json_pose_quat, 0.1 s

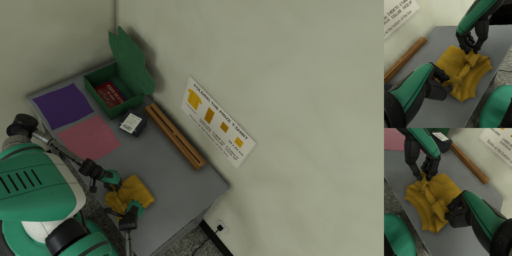R 314 -71 50, -8 12 -99, 89 46 -2, 0, tips 13 47 121, 17 60 126, 3 53 124, -13 49 122, -27 51 109. L 312 68 56, -9 -12 -99, -88 48 3, 0, tips 17 -45 122, 19 -62 126, 3 -59 126, -13 -53 122, -27 -54 109. Base. Camera 19 -428 1534, 48 30 -82, 74 -65 19
{"right": {"position": [0.314, -0.071, 0.050], "rotation": [0.066, -0.517, -0.853, -0.029], "gripper": 0.000, "thumb": [0.013, 0.047, 0.121], "index": [0.017, 0.060, 0.126], "middle": [0.003, 0.053, 0.124], "ring": [-0.013, 0.049, 0.122], "little": [-0.027, 0.051, 0.109]}, "left": {"position": [0.312, 0.068, 0.056], "rotation": [0.072, 0.511, -0.856, 0.028], "gripper": 0.000, "thumb": [0.017, -0.045, 0.122], "index": [0.019, -0.062, 0.126], "middle": [0.003, -0.059, 0.126], "ring": [-0.013, -0.053, 0.122], "little": [-0.027, -0.054, 0.109]}, "base": [0.000, 0.000, 0.000]}

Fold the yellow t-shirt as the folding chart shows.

{"right": {"position": [0.304, -0.072, 0.039], "rotation": [0.073, -0.517, -0.853, -0.025], "thumb": [0.019, 0.070, 0.109], "index": [0.020, 0.036, 0.116], "middle": [0.004, 0.046, 0.121]}, "left": {"position": [0.301, 0.069, 0.046], "rotation": [0.078, 0.515, -0.853, 0.024], "thumb": [0.019, -0.069, 0.109], "index": [0.020, -0.039, 0.117], "middle": [0.004, -0.049, 0.121], "little": [-0.027, -0.055, 0.110]}, "base": [0.000, 0.000, -0.001]}
